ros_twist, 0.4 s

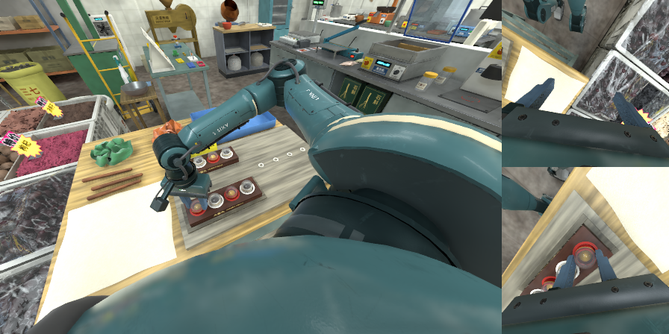R 377 -138 69, -2 0 -100, 80 60 -1, 38. L 337 246 245, 0 0 -100, 0 100 0, 110. Base. Head -47 47. Camera 83 -58 509, 46 -50 -73, -73 -68 0

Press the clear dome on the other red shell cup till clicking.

right_twist: {linear: {x: -0.001, y: 0.000, z: -0.003}, angular: {x: 0.01, y: -0.01, z: 0.00}}
right_gripper: {position: 0.053}
left_twist: {linear: {x: 0.000, y: 0.000, z: 0.000}, angular: {x: 0.00, y: 0.00, z: 0.00}}
left_gripper: {position: 0.110}
cmd_vel: {linear: {x: 0.000, y: 0.000}, angular: {z: 0.000}}
head: {pan: 0.00, tilt: 0.00}
